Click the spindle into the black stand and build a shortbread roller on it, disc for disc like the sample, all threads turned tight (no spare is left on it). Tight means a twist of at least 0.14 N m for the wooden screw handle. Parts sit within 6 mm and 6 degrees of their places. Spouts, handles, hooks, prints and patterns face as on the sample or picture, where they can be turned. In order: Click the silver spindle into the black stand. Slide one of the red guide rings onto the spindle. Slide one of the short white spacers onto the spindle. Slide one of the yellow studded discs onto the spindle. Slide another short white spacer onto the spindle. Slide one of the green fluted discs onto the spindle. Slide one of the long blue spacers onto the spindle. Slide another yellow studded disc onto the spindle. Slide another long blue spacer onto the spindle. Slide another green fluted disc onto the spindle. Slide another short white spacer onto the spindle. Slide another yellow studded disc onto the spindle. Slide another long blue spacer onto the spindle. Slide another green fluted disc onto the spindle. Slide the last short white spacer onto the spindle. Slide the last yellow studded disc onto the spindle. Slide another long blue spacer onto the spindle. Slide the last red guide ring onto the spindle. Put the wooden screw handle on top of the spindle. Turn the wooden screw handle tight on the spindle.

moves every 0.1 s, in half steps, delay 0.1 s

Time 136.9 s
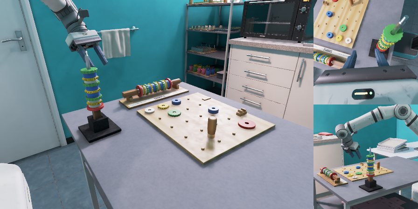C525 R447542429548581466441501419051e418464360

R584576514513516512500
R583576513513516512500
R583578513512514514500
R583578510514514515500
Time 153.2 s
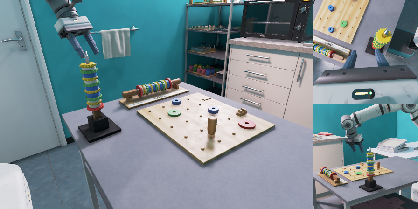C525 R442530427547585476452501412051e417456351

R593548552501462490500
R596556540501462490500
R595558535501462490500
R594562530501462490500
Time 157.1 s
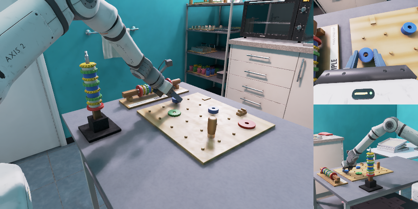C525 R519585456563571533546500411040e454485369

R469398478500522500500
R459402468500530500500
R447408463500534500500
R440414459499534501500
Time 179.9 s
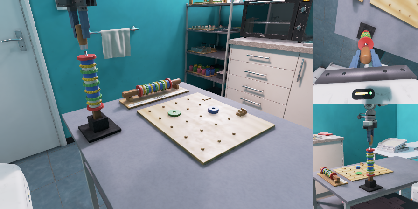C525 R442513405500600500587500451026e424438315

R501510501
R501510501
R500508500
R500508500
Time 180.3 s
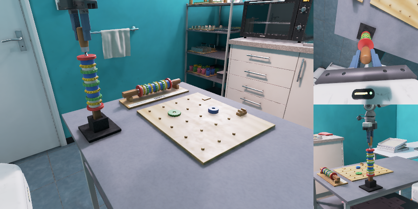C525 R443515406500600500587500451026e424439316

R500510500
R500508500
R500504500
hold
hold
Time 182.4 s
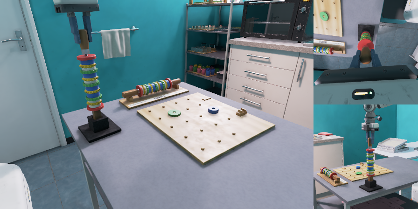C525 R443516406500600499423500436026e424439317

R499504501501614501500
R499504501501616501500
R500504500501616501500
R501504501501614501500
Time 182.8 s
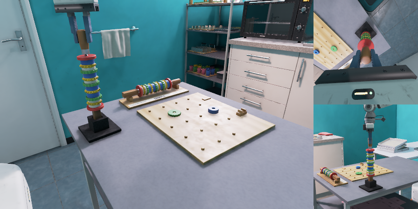C525 R443516406500600499401500512026e424439317

R501504501501614501500
R501504501501616501500
R500504500503616500500
R501504501500616500500
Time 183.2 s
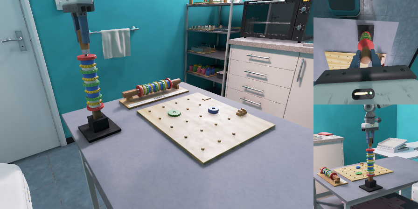C525 R443516406500600499441500580026e425439317

R501504501501616501500
R500504500501616501500
R500504500500614500500
R501504501500614500500
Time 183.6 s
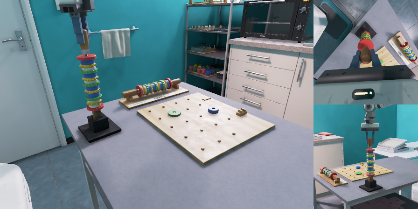C525 R443516406500600500518500598026e424439316

R500504500500616500500
R501504499500616500500
R501504499500614500500
R500504500500608500510
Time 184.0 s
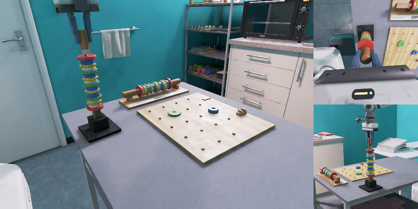C525 R443516406500600500584500554026e424439317

R500504500500576500508
R500504500500540500500
hold
hold
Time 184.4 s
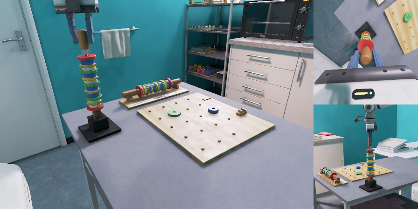C525 R443517406500600499600500502034e424439317

hold
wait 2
R500500500500454500500
R500500500500408500500
R500500500500386500500
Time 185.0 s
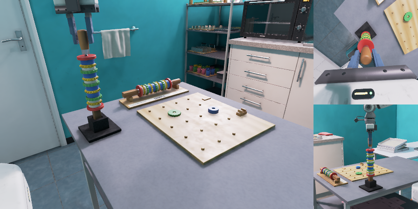C525 R443517406500600500599500512034e424439317

R500500500500384500500
R500500500500384500500
R500500500501384499500
R501500499501384499500
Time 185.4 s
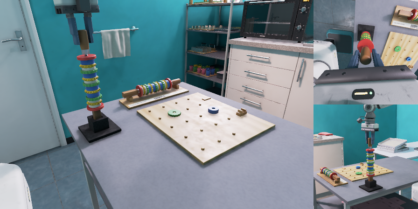C525 R443517406500600500559500581034e425439317

R500500497500384500500
R500500500500384500500
R500500500500384500500
R500498500499384499500
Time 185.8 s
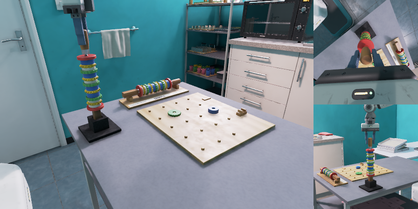C525 R443517406500600500480500598034e424439316

R500498500499384499500
R500500500500384500500
R500500500500384500500
R500500500501384499500
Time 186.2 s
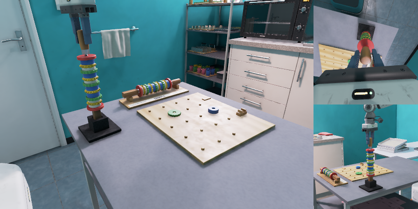C525 R443517406500600500415500552034e425439317

R500500500501382499500
R499500499500382500500
R500500500499384499500
R500500500500384497500
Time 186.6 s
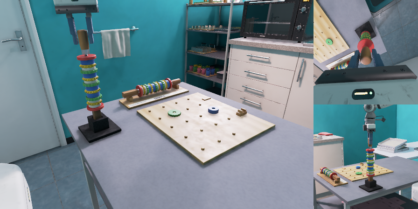C525 R443517406500600500404500471034e424439316

R500500500501384499500
R499498499500384500500
R500500500500384500500
R500500500500384500500
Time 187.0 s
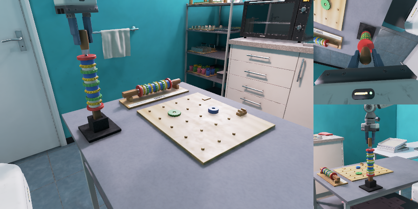C525 R443517406500600500456500410034e424439316

R501500499500384500500
R500498500501384499500
R500500500501384499500
R500500500501384499500
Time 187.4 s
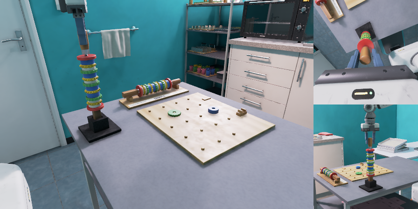C525 R443517406500600500537500407034e425439316

R500500500499390499486
R500500500499424499500
R500500500500462500500
hold
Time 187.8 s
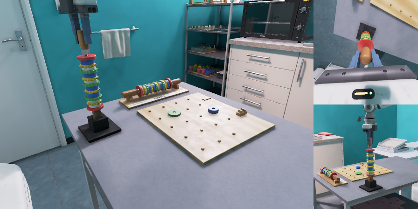C525 R443517406500600499589500455027e424439317

R500500500500496500500
R500500500500500500492
hold
hold
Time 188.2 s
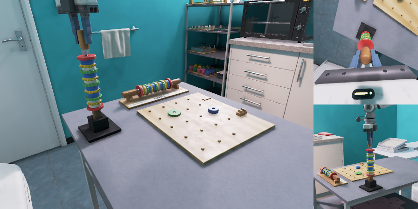C525 R443517406500600500592500460027e424439317

hold
R500500500500546500500
R500500500501592501500
R500500500501614501500
R500500500500616500500
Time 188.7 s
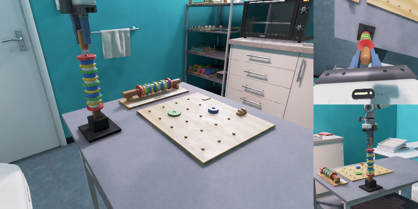C525 R443517406500600500568500426027e424439317

R500500500501616501500
R500500500501616501500
R500500500501616501500
R500500500501616501500
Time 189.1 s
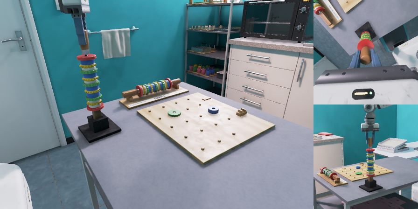C525 R443517406500600500502500400027e424439317

R500500500501616501500
R500500500501616501500
R500500500501618501500
R500500500501618501500
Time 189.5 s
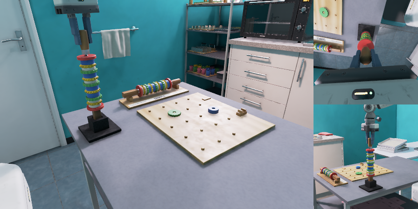C525 R443517406500600499428500431027e424439317

R500500500501616501500
R500500500501616501500
R500500500501616501500
R500500500501616501500
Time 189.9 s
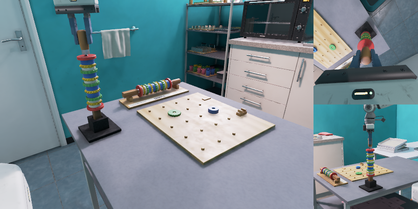C525 R443517406500600499400500507027e425439317

R500500500501616501500
R500500500501616501500
R500500500501616501500
R500500500501618501500
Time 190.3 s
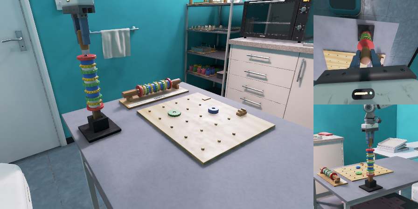C525 R443517406500600499438500578027e425439317

R500500500500618500500
R500500500500616500500
R500500500500616500500
R500500500500616500500
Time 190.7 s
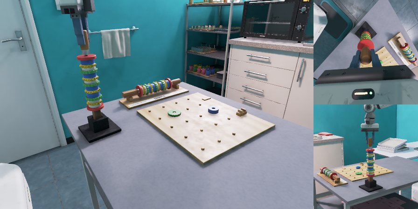C525 R443517406500600499516501599027e425439317

R500500500500616500500
R500500500500616500500
R500500500500616500500
R500500500500610500510
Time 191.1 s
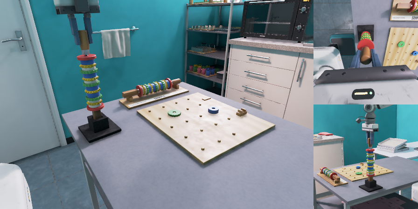C525 R443517406500600499584500555027e425439317

R500500500500576500508
R500500500500538500500
R500500500500514500500
hold
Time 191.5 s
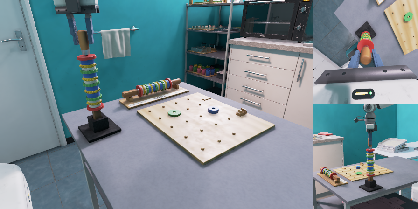C525 R443517406500600500600500502035e425439317

hold
hold
hold
R500500500501454499500
R500500500501408499500
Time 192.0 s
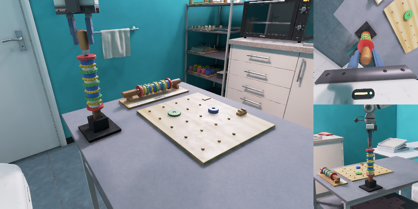C525 R443517406500600500600500503035e425439317

R499498499500384500500
R500500500500384500500
R500500500500384500500
R500500500500384500500
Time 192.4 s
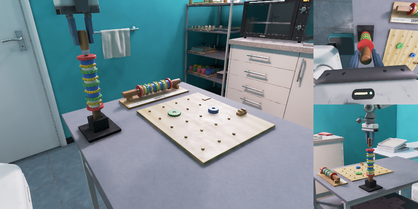C525 R443517406500600500567500574035e424439316

R500500500500384500500
R500500500500384500500
R500500500500384497500
R500498500500384497500
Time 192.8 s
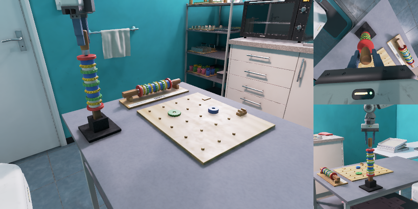C525 R443517406500600500491500600035e425439317

R500498500500384500500
R501500499500384500500
R501500499500384500500
R499500499499382499500
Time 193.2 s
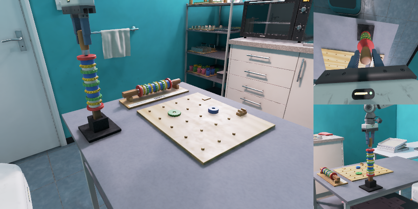C525 R443517406500600500420500561035e425439316

R500500500499382499500
R500500500500384500500
R500498500500384500500
R500500500501384499500
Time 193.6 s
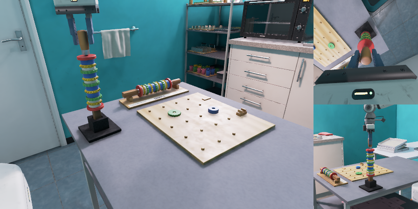C525 R443517406500600500402500482035e425439317

R499500501501384499500
R500500500500384500500
R500498500500384500500
R500500500500384500500
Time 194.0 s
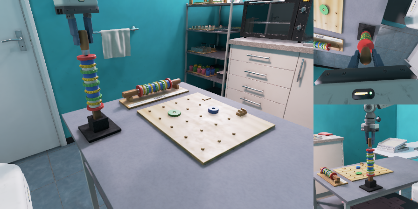C525 R443517406500600500447500415035e424439317

R500500500501384499500
R500500500501384499500
R500500500500384497500
R500500500499384499500
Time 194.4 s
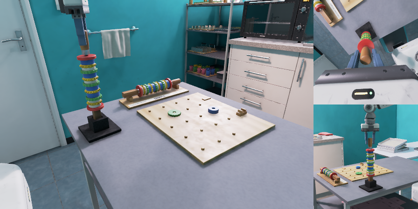C525 R443517406500600500527500404035e424439316

R500500500500384500500
R501500499500390500485
R500498497500424500500
R499498499500462500500
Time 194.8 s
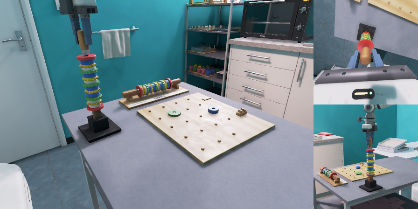C525 R443517406500600500587500451035e425439317

R499500501500486500500
hold
hold
R500500500500502500492
hold
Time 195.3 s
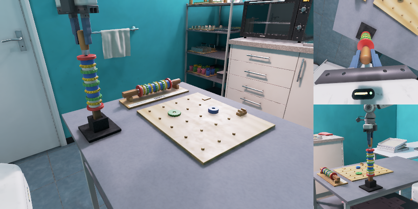C525 R443517406500600500592500460027e424439317

hold
R500500500500546500500
R500500500500592500500
R500500500501614501500
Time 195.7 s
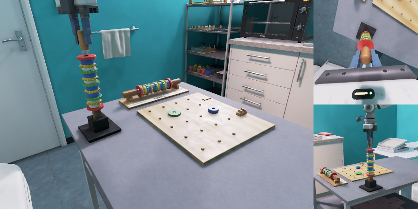C525 R443517406500600500587500450027e424439317

R500500500500616500500
R500500500500616500500
R500500500501616501500
R500500500501616501500
